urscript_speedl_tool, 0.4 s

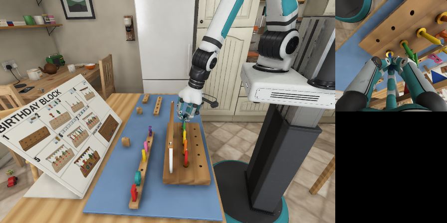R 66 371 575, -24 97 1, -97 -24 5, 6, tips 0 -10 147, 10 -3 147, 7 9 147, -7 10 147, -11 -3 147. Base. Camera 473, -1 51 86, 100 2 0

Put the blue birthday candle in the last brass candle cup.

speedl(in_tool([0.002, 0.000, 0.005, -0.04, 0.01, 0.00]), a=5)
rq_move(255)
set_thumb([0.000, 0.000, 0.000])
set_index([0.000, 0.000, 0.000])
set_middle([0.000, 0.000, 0.000])
set_ring([0.000, 0.000, 0.000])
set_little([0.000, 0.000, 0.000])
set_base([0.000, 0.000, 0.000])
